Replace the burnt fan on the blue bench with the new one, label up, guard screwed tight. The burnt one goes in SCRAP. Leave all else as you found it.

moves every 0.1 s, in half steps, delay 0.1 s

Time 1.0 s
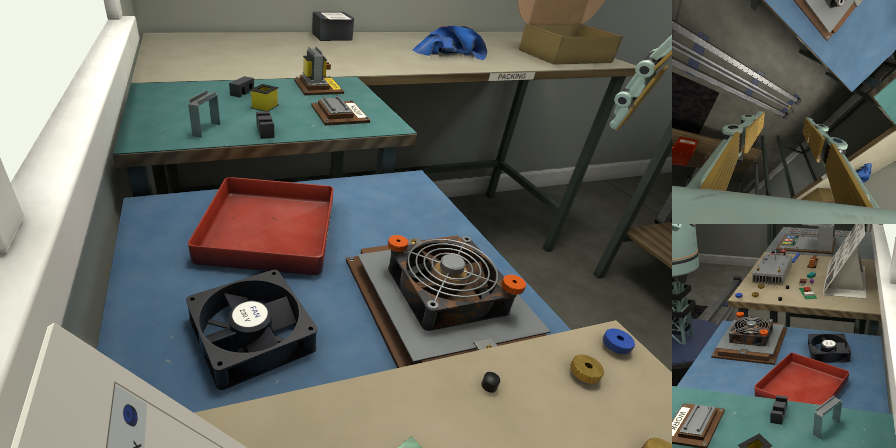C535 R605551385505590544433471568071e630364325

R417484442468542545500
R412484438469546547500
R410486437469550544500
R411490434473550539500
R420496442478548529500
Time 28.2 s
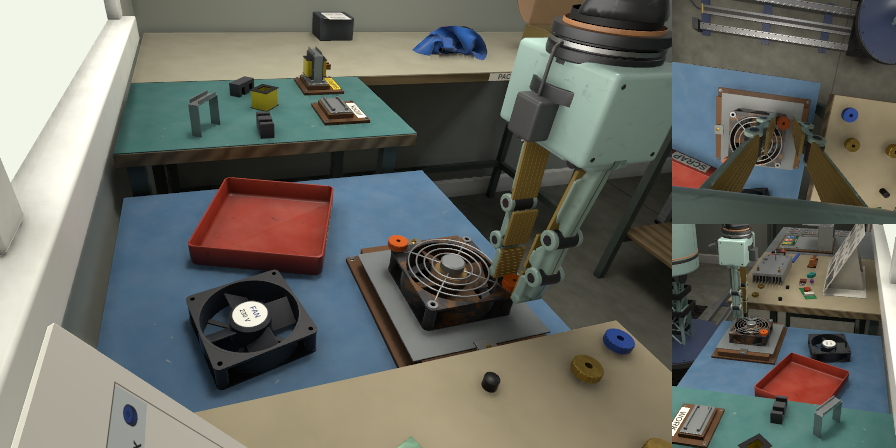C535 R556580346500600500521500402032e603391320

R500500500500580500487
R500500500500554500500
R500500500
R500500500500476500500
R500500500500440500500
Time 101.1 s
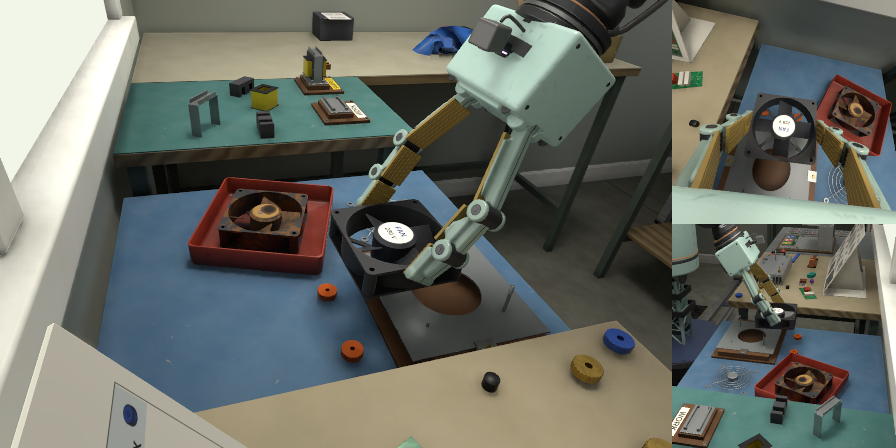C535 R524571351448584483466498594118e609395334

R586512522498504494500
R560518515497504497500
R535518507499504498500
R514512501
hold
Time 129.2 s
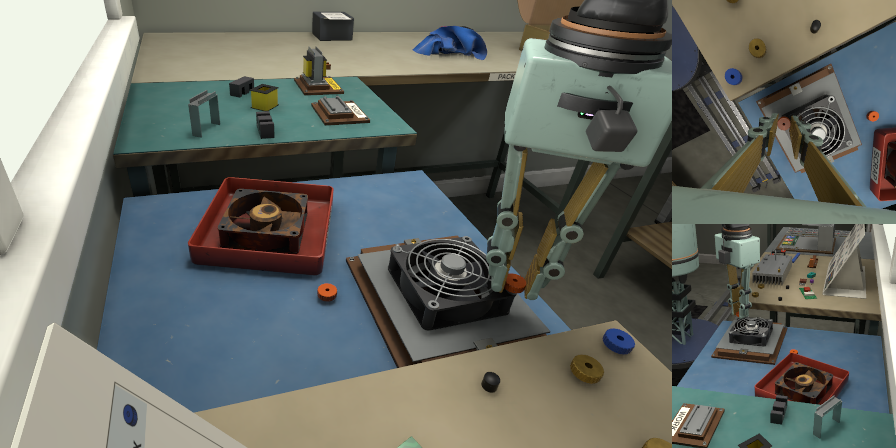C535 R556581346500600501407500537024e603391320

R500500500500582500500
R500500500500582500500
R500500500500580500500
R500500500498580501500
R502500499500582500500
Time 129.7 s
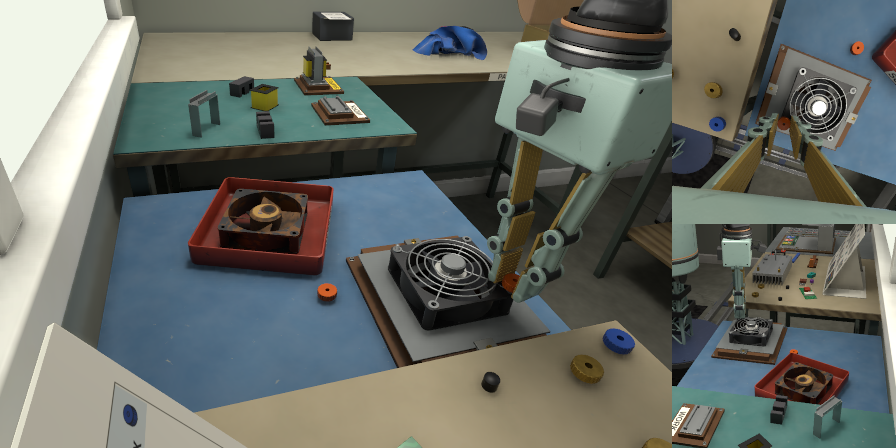C535 R556581346500600500459500591024e603391320

R502500499502582499500
R502500499499580498500
R502500499498580501500
R502500499500580500500
R502500499500580497500
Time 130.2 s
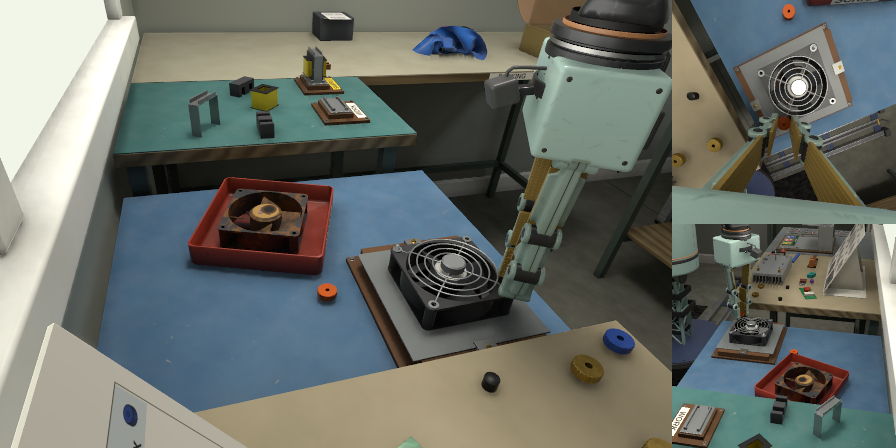C535 R556581346500600500541500591024e603391320

R502500499499582498500
R502500499500582500500
R502500499501580502500
R502500499499580498500
R502500499499580498500
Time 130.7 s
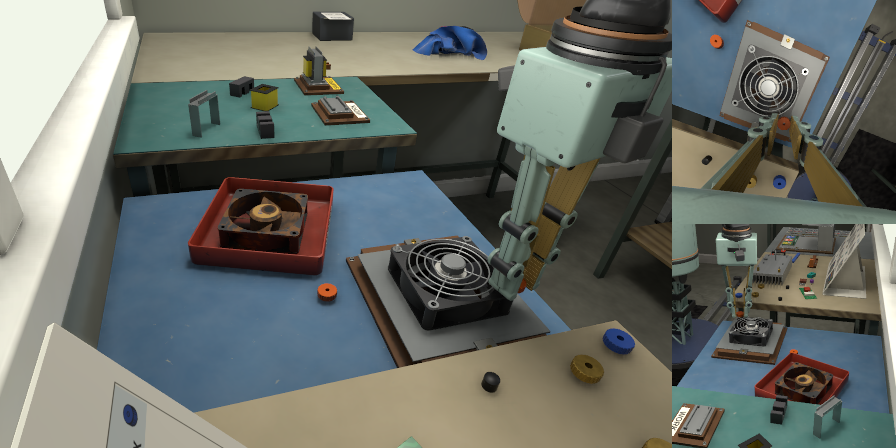C535 R556581346500600501590500544024e603391320

R500500497500582500500
R500500497500582500500
R500500497500580500500
R500500500497580500500
R500500500500582500500
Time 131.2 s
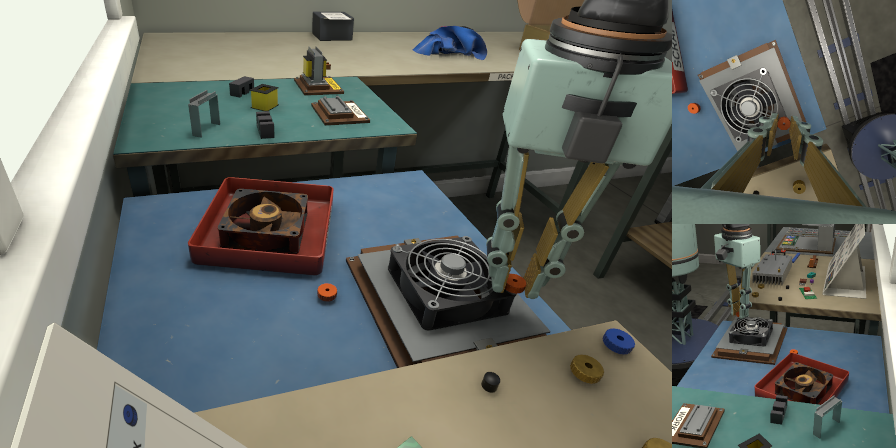C535 R556581346500600501595500470024e603391320

R500500500500582500500
R499500498500582500500
R499500498500580500500
R499500498500580500500
R500500500500582500500
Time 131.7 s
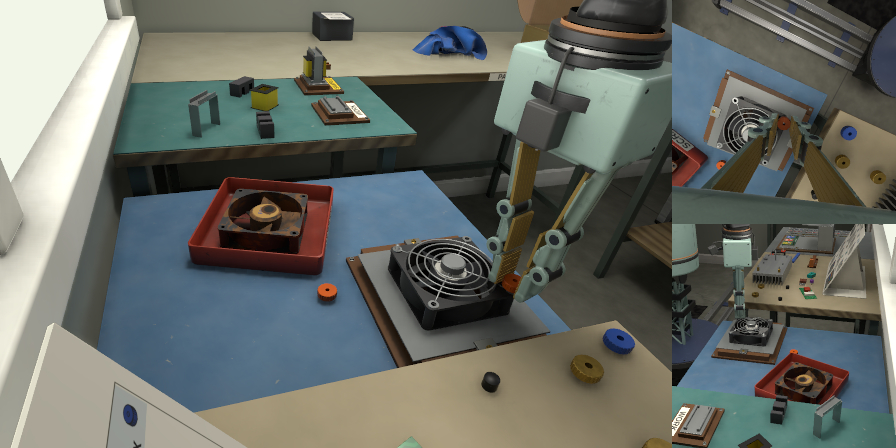C535 R556581346501600500548500412024e603391320

R500500500500582500500
R500500500500580500500
R499500498500580500500
R499500498500566500500
R500500500500534500500
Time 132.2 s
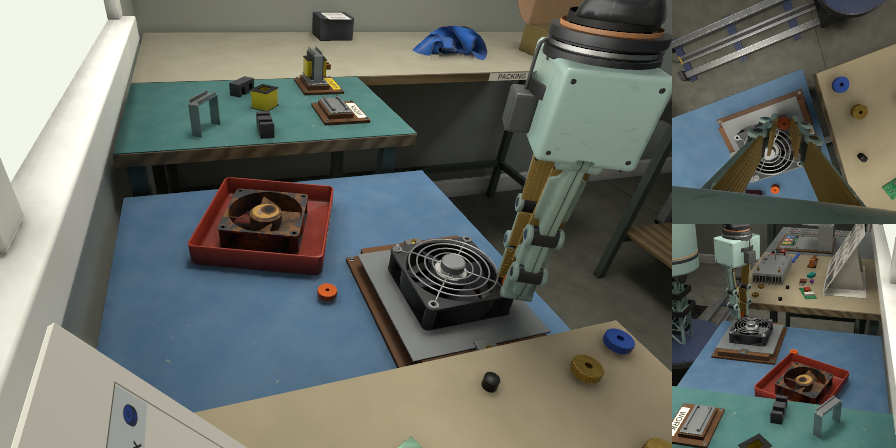C535 R556581346501600500470500405024e603391320

hold
hold
R499500498500498500510
R499498498500490500508
R500498500500462500500
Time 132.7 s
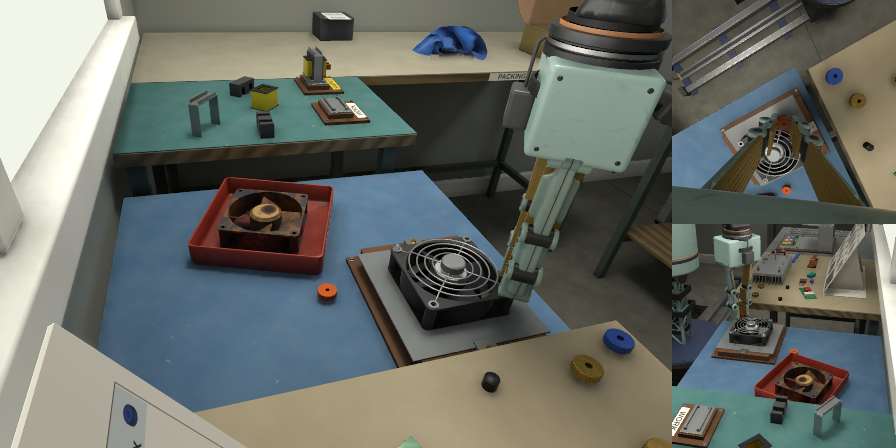C535 R556581346501600500467500406030e603391320

R500498500500434500500
R500500500500422500500
R500500500500420500500
R500500500500418500500
R500500500498418501500
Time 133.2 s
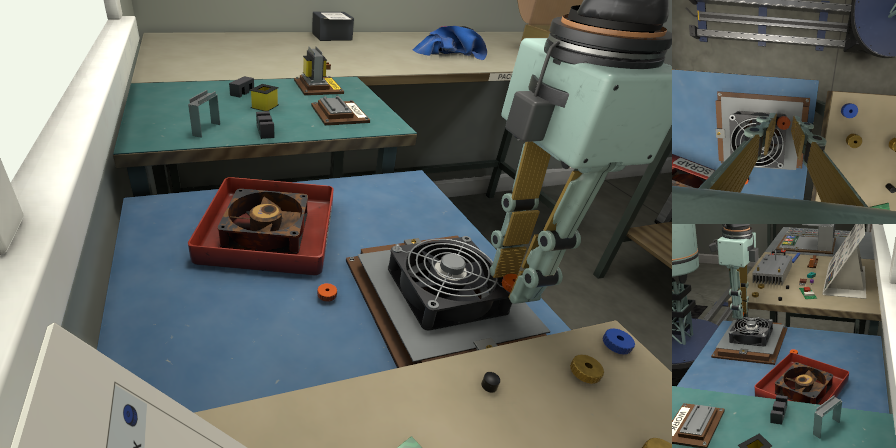C535 R556580346500600501537500407032e603391320

R500500500500420500500
R501500502500420500500
R500500500499420498500
R500500500499418498500
R499500498500418500500
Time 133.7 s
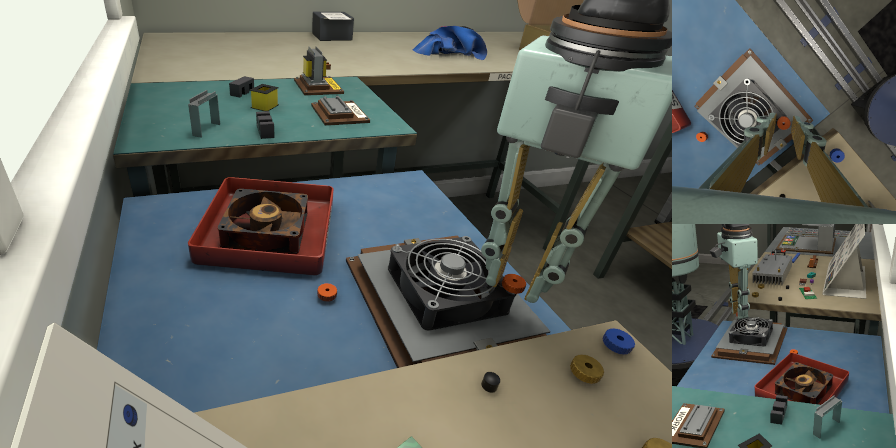C535 R556580346500600500588500452032e603391320

R500500500500418500500
R501500502500420500500
R500502500500420500500
R500500500500418500500
R500500500500418500500
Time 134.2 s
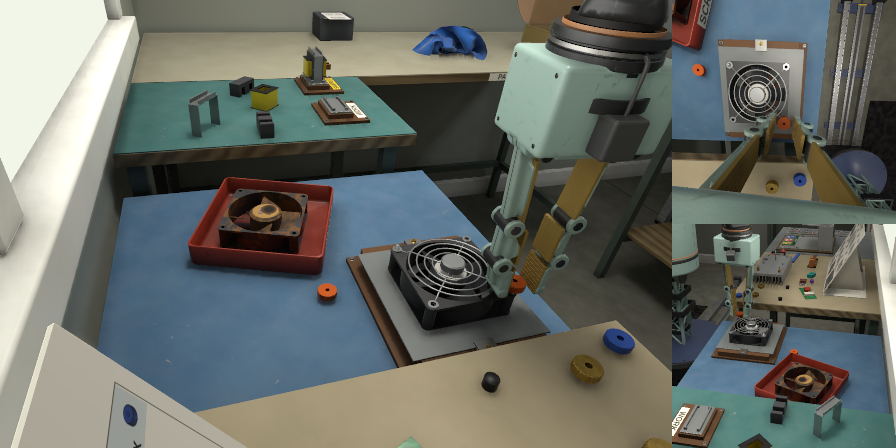C535 R556581346500600500596500527032e603391320

R500500500500420500500
R500500500500420500500
R500500500499420498500
R500500500499420498500
R500500500500418500500
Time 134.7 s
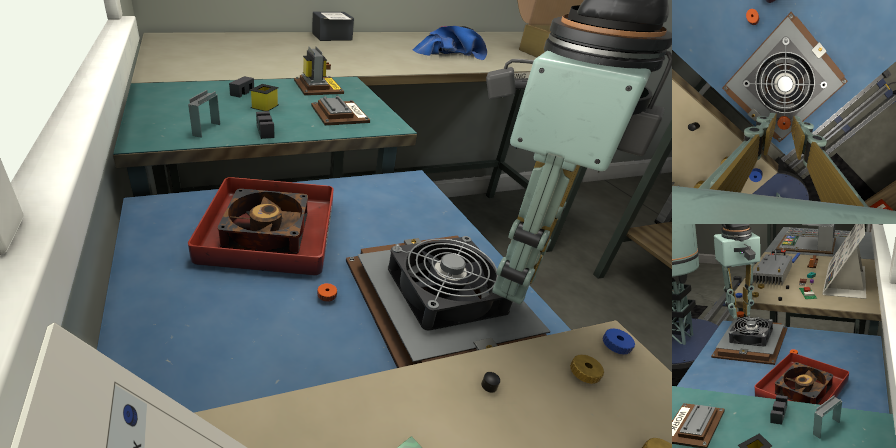C535 R556581346501600500544500590032e603391320

R500500500500418500500
R500500500500420500500
R500500500500418500500
R500500500500418500500
R500500500500420500500
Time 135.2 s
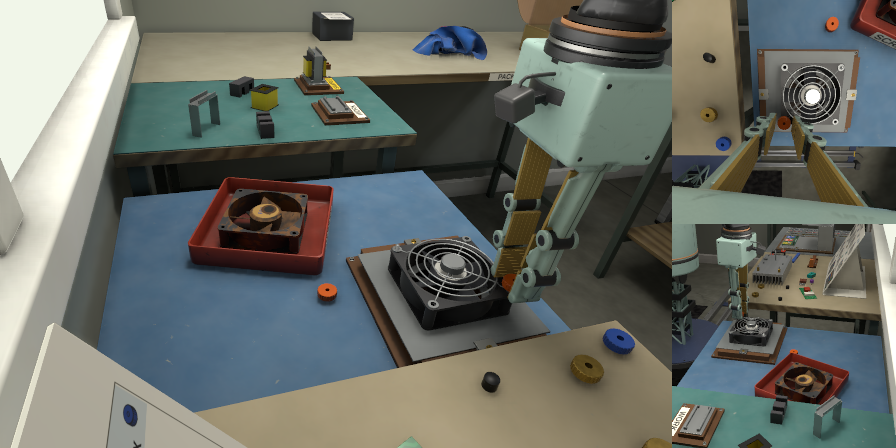C535 R556580346500600500476500597032e603391320

R500500500500420500500
R500500500500418500500
R500500500500418500500
R500500500500420500500
R500500500500420500500
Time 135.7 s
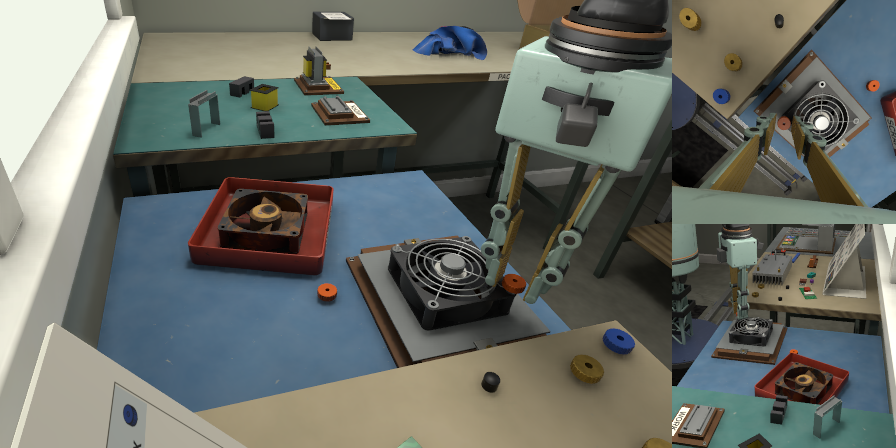C535 R556581346500600500415500553032e603391320

R500500500500420500500
R500500500499418498500
R500500500499418498500
R500502500500418500500
R500502500500420500500
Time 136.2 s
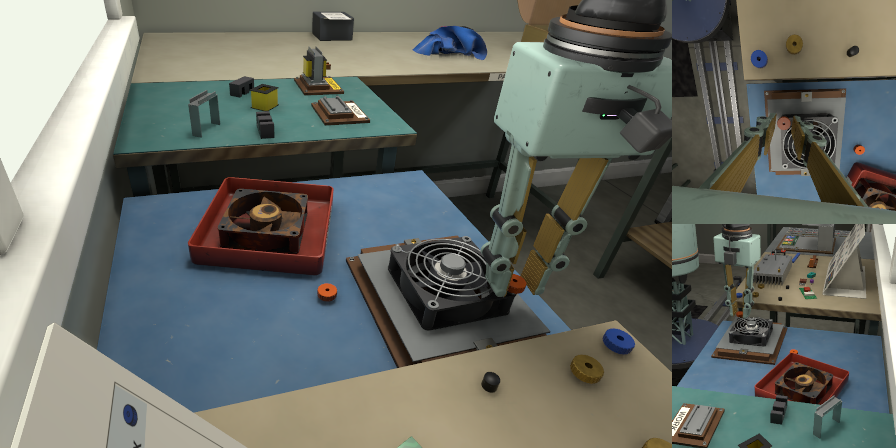C535 R556581346501600500402501480032e603391320

R500500500500420500500
R500502500500420500487
R502502499500444500500
R500502500500480500500
R500502500500524500500
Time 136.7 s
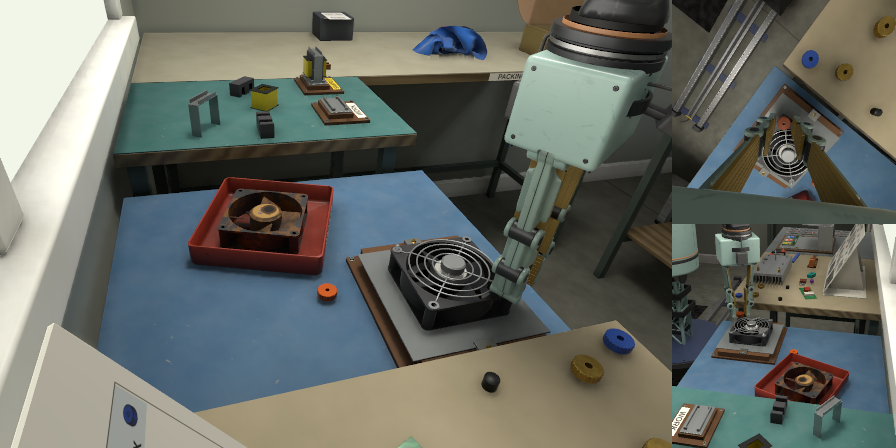C535 R556581346500600501433501426028e603391320

R500500500500560500500
R500500500498578501500
R500500500498582501500
R500500500500582500500
R500500500502580499500
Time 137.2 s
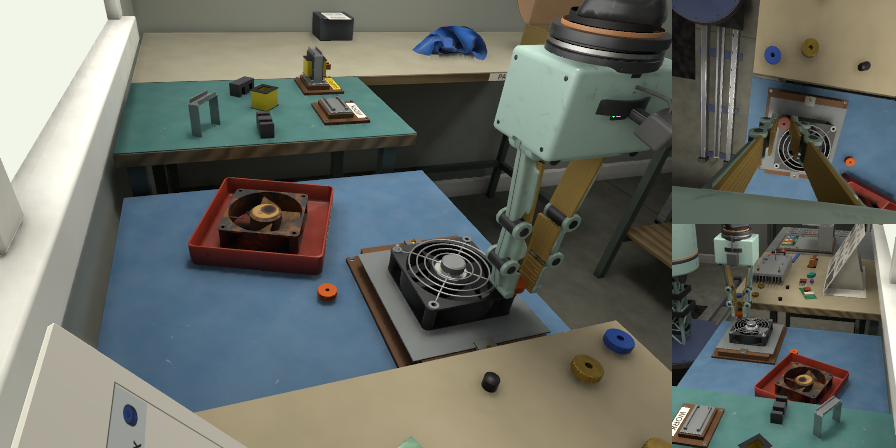C535 R556581346500600500403500477023e603391320

R500500500500580500500
R500500500500582500500
R500500500500582500500
R500500500502580499500
R500500500500580500500
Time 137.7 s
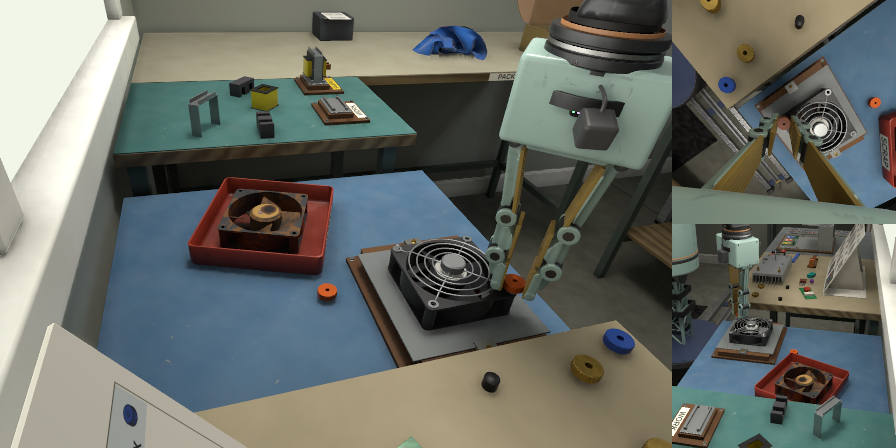C535 R556581346501600501414500550023e603391320

R500500500498582501500
R500500500500582500500
R500500500500582500500
R500500500500580500500
R502500499500580500500
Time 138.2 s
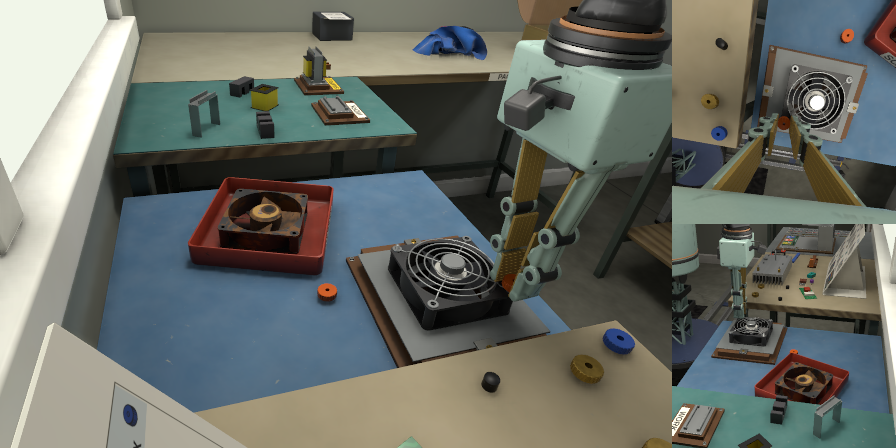C535 R556581346500600500473500596023e603391320

R502500499500582500500
R500500500500582500500
R502500499500582500500
R500500500500580500500
R502500499500580500500
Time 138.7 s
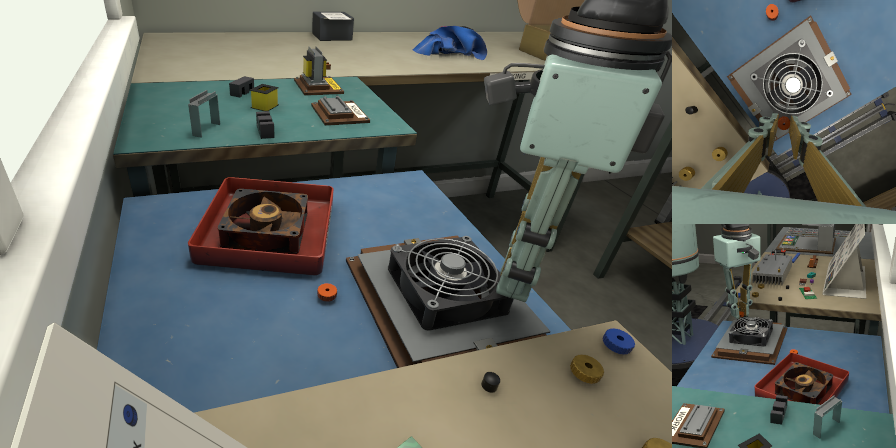C535 R556581346500600500548500588023e603391320

R502500499500582500500
R502500499500582500500
R500500500500582500500
R500500500500580500500
R500500500500580500500
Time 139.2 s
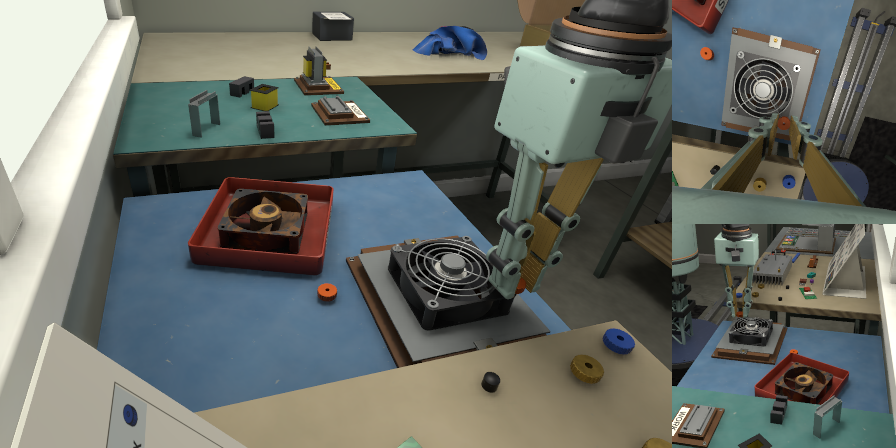C535 R556581346500600500595500530023e603391320

R500500500500582500500
R500500500500582500500
R500500500500582500500
R500500500500580500500
R500500500500580500500
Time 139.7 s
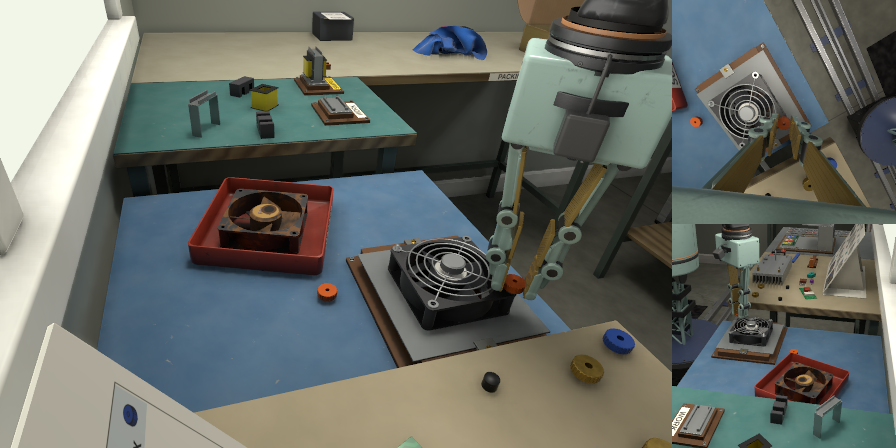C535 R556581346500600500589500455023e603391320

R500500500500582500500
R500500500500582500500
R500500500500582500500
R500500500500580500500
R500500500500582500500
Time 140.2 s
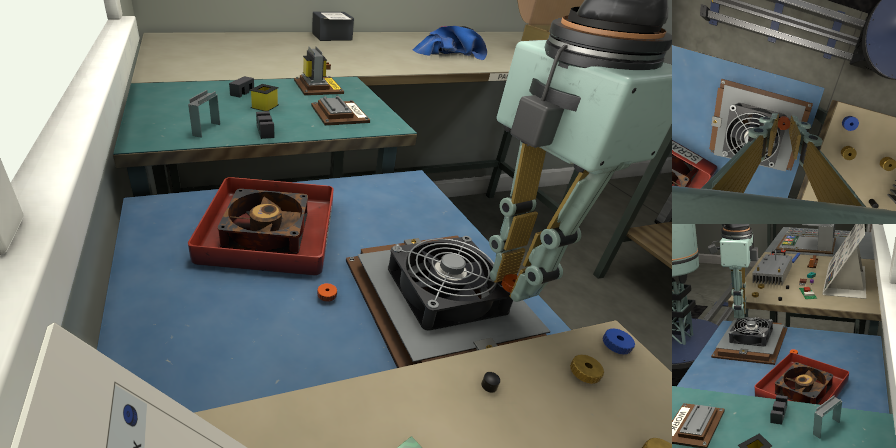C535 R556581346500600500533500406023e603391320

R500500500500582500500
R500500500500580500500
R500500500500566500500
R500500500500534500500
hold
